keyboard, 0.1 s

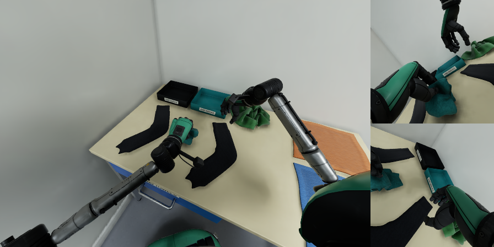R 201 400 446, 0 100 -1, -34 1 94, 45, tips 15 17 124, 21 77 125, 5 77 125, -12 78 121, -27 79 109. L 28 429 396, 22 73 64, -27 68 -68, 5, tips 15 -31 124, 21 -51 126, 4 -51 128, -13 -48 123, -28 -49 110. Base. Head -15 40. Camera 1331, 2 71 71, 100 -2 0

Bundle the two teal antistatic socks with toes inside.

R> x1 L> a1 f2 s4 x4
